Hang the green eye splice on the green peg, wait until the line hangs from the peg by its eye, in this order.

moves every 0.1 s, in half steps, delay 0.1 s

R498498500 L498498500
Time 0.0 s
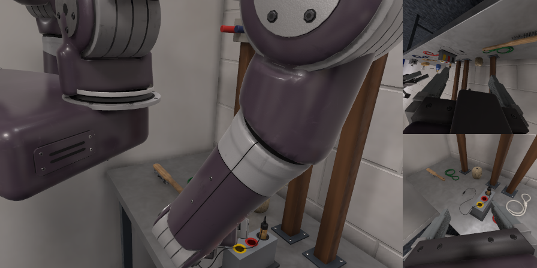C519 R512584370523553581597490479094e519491301 L441584454580558488518495598094e394482463

B500500497
B501501488
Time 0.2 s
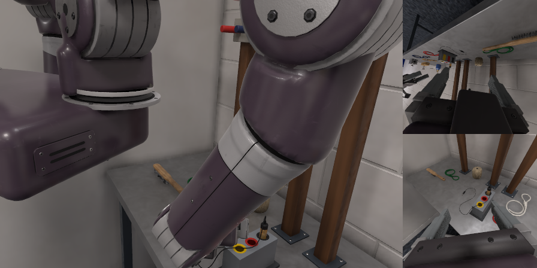C519 R511584370523553581597490479094e519491300 L441584454580559488519495598094e394482463

B501503476
L500500500 B502505463
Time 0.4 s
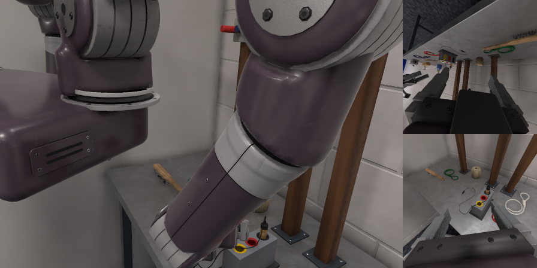C519 R512584367525553581597490476094e517491298 L444584453580559485522495597094e397482464

B503506452
B504507443
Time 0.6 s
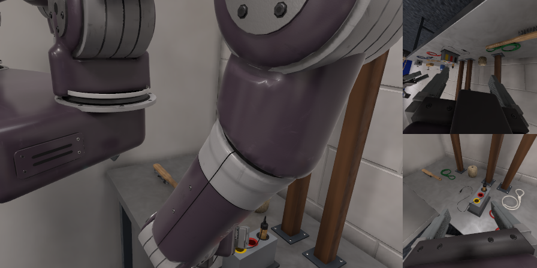C519 R511584362531553579595490469094e512491292 L449584453579559480528495596094e404482466

B504508435
B504509427
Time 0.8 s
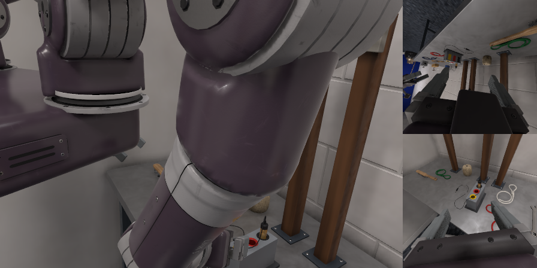C519 R510584355538553575591490461094e504491286 L457584451576559473537495593094e413482469

B504509423
B505509420
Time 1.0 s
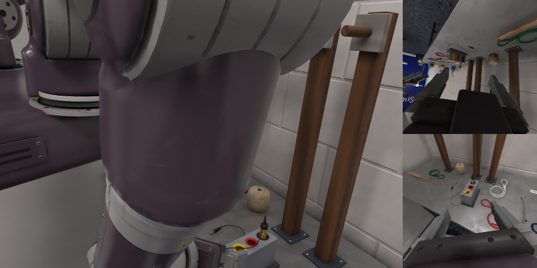C519 R508584347546553571586490451094e494491278 L466584448573559464548495588094e425482471

B505509420
B505509423
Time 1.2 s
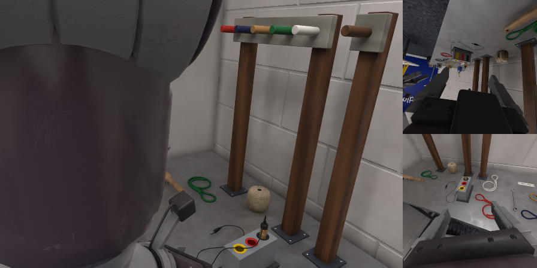C519 R505584338554553565580490441094e483491272 L476584444568559456558495581094e437482471

B504509427
B504509431
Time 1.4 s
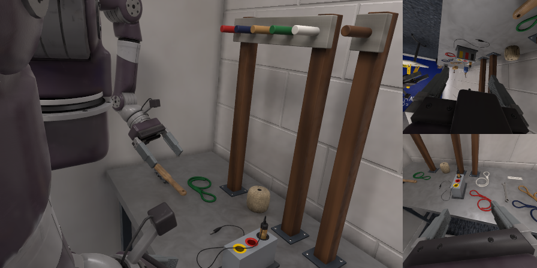C519 R501584331561553558573490432094e472491267 L484584439563559449566495575094e448482471

B504508439
B503506448
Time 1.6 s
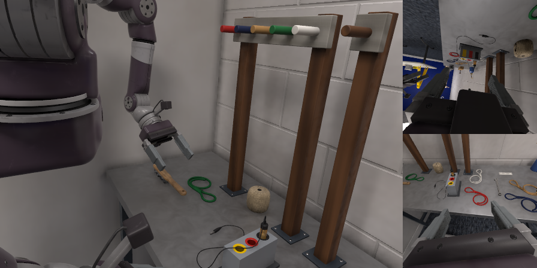C519 R497584325566553552566490426094e463491264 L490584434558559443573495568094e457482469

R500500500 B502505458
B502504470
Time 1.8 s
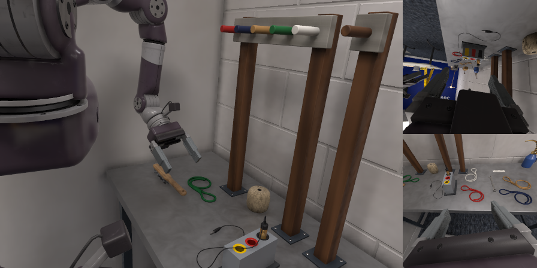C519 R494584321570553548561490422094e456491263 L494584431554559439577495563094e464482468

B501502483
hold
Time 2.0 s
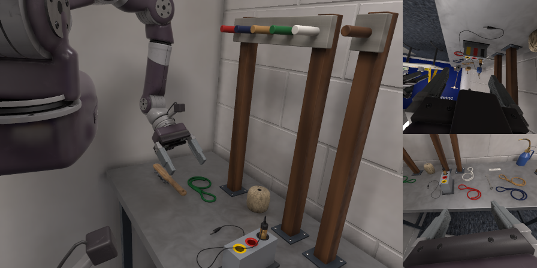C519 R493584319571553546559490420094e453491262 L496584429552559438579495561094e467482467

hold
hold
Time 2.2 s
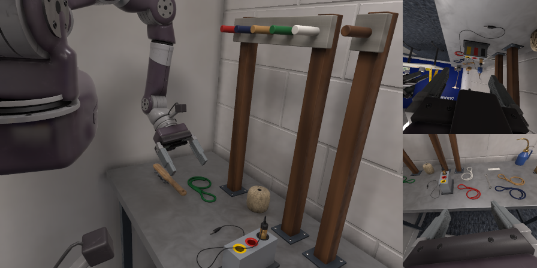C519 R493584319571553546559490420094e453491262 L496584429552559438579495561094e467482467

L499500508504504497500 B500500500
L500500516511510491500
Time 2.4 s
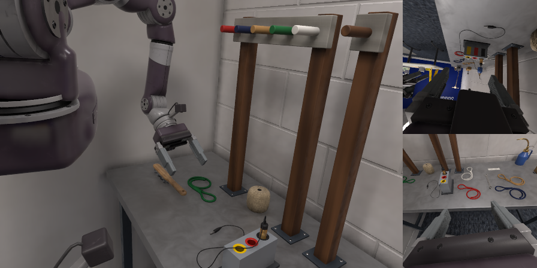C519 R493584319571553546559490420094e453491262 L496584429552559438580493560094e467482467

L501500522516516486500
L501500526520518484500
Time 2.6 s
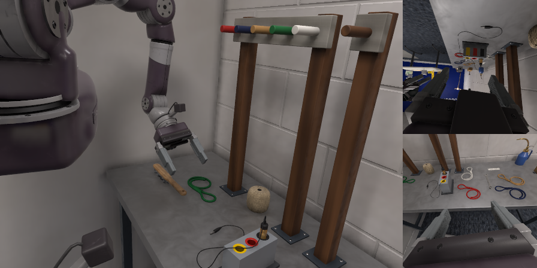C519 R493584319571553546559490420094e453491262 L496585431551560438582486555094e466481468

L501500528522522483500
L502502532524524483500
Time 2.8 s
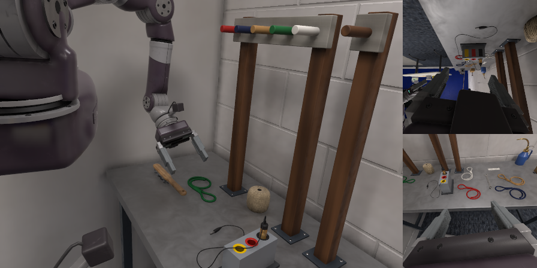C519 R493584319571553546559490420094e453491262 L496585434550562439585476547094e465480468

L502502534525524481500
L500502532525524481497
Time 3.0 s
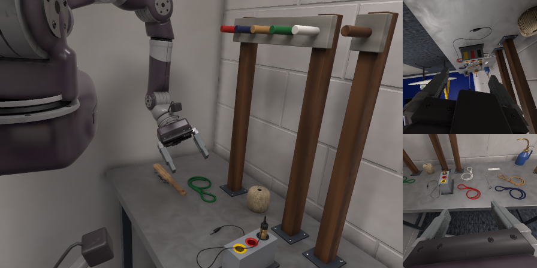C519 R493584319571553546559490420094e453491262 L497585438550563441587466537094e464480469

L500504532524526483500
L502504532524526483495
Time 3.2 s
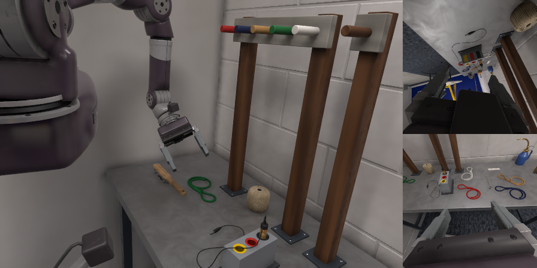C519 R493584319571553546559490420094e453491262 L497586441548565442587458525091e463479470

L502504532524526483500
L502504532524526483500
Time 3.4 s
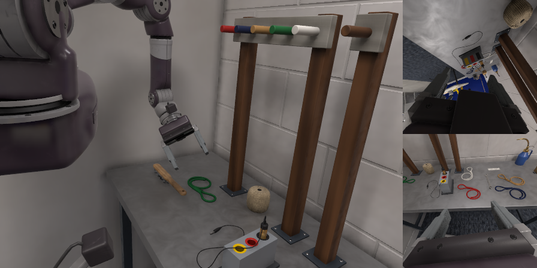C519 R493584319571553546559490420094e453491262 L497586445547567443586450512089e463479471

L502504532522526483500
L502504532522526483497
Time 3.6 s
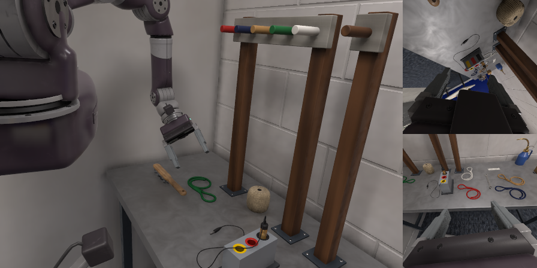C519 R493584319571553546559490420094e453491262 L497587448546569444583444500089e462479472

L502506532522526483500
L500506532522528485500
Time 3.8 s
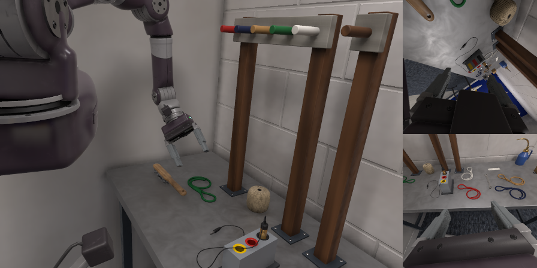C519 R493584319571553546559490420094e453491262 L498587452545570445578439487086e461479473

L500506532522528485500
L502506532522528485496
